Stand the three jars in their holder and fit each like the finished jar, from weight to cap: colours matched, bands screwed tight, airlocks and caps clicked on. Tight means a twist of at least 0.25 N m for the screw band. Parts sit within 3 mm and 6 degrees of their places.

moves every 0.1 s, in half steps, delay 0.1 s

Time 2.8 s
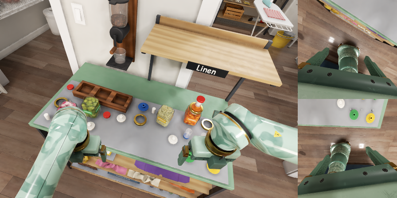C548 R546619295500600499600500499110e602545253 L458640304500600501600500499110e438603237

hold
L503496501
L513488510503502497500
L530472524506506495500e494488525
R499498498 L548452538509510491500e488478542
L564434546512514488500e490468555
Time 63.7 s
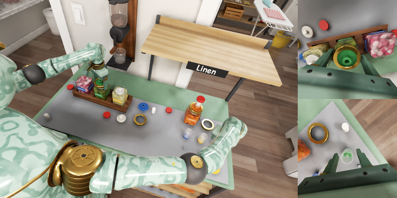C548 R607686349517597519576500435056e541623293 L446666419500600500422500563085e381629392

L499498498500398500500
L500498500500398500500
L500498500500398500500
L500498500500396500500
L500498500500396500500
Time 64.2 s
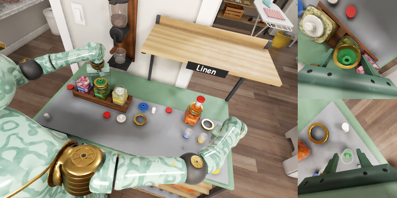C548 R607686349517597519576500435056e541623293 L445666419500600500404500471085e379623393

L500498500500398500500
L500498500500398500500
L499498498500396500500
L500498500500404500500
L500498500500440500500
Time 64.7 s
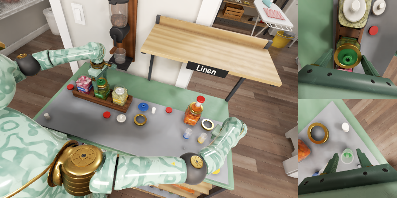C548 R607686349517597519576500435056e541623293 L446666419500600500470500405085e378618394

hold
hold
hold
hold
L499496498
L500492496500500500491
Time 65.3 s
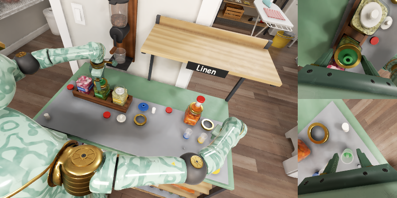C548 R607686349517597519576500435056e541623293 L446666419500600500496500400085e378616394

L500492496500502500500
L499496498500506500492
L500498500500516500500
L499498498500532500490
L499498498500558500490
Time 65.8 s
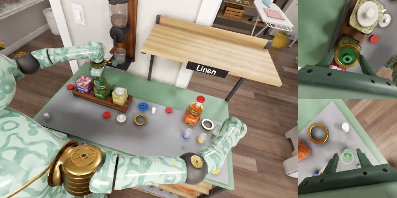C548 R607686349517597519576500435056e541623293 L446665419500600500487500401074e378616394

L499500498500584500490
L499500498500594500500
L499500498500596500500
L499500498500596500500
L499500498500596500500
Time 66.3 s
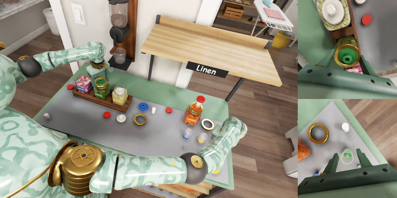C548 R607686349517597519576500435056e541623293 L446665419500600500420500440073e378621394

L498500496500598500500
L498500496500598500500
L499502498498596501500
L498502496498592501500
L498502496500576500500
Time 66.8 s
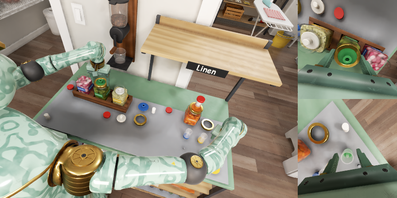C548 R607686349517597519576500435056e541623293 L446665419500600500404500526073e380625393

L498502496500558500500
L498502496500548500500
L498502496498546501500
L498502496498546501500
L498502496498546501500
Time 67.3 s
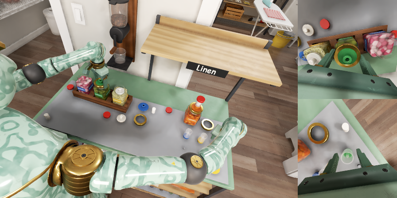C548 R607686350517597519576500435056e541623293 L446665419500600500430500571073e381628392

L498502496498546501500
L498502496500544500500
L499498498500494500500
hold
hold
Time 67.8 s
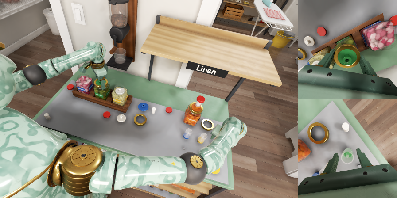C548 R607686349517597519576500435056e541623293 L446665419499600500445500583073e382629391

hold
hold
L500498500500506500500
L500498500500516500500
L499498498500520500500
L499498498500522500500
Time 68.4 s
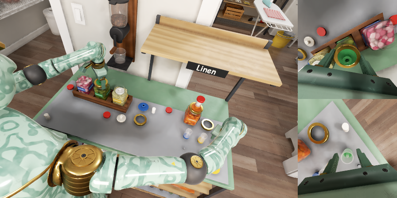C548 R607686349517597519576500435056e541623293 L446665419499600500450500587073e382629391

L501498497500522500500
L501498497500522500500
L499498498500496500500
hold
hold
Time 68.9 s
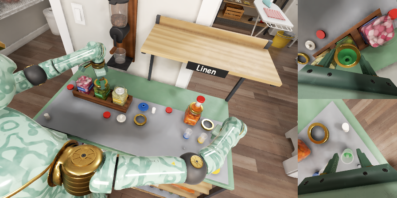C548 R607686349517597519576500435056e541623293 L446665419499600500457499590073e382630391

hold
hold
R499498498500500500460 L497498499500498500511
R499498498500500500460
R500498500500500500460
R500500500500500500490 L500500500
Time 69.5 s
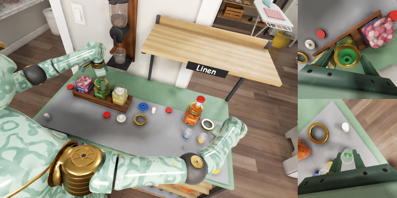C548 R607686349517597519576500435033e541623293 L446665419499600500456499590084e382630391

R500490500500500500490 L502492499
R499468498500500500490 L501474497
R490442502 L487460495499506498500
R468416512502496499500 L453460484499518498500e439474530
R439406525500492500500 L424470473500528500500e402474540
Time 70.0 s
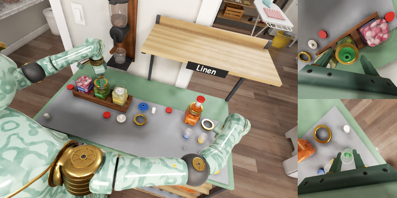C548 R606677350517597520576500435033e542621292 L444659418500600500459500591084e381627392

R415418536500492500500 L410488466498532501500e392488533
R400436545501492502500 L408502465498532501500e396504522
R392450548499492503500 L409510464498532501500e396504513
R388458548499492503500 L409518462498532501500e399508506
R384464550499492503500 L407522463496532502500
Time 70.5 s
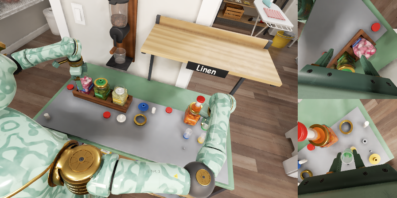C548 R581659361516596521580499441033e542616284 L420658409500600501487499599084e354625400

R382470550499492503500 L409528464496532502500
R381472553501492502500 L415534466498532501500
R381476553501490502500 L423538469498530501500
R381478551499490503500 L436540474498526501500
R379482552499492503500e496488559 L455534483499520503500
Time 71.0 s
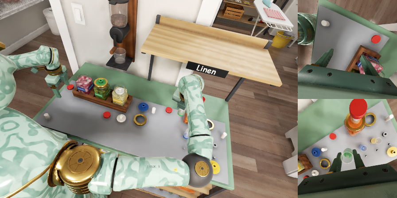C548 R550651374514596522585500447033e542615290 L398667401501600500516500599084e330633396

R381484553500492500500 L477518493
R381484553500492500500 L492504497
R382486550499492503500
R381486551501492502500
R381488551501492502500
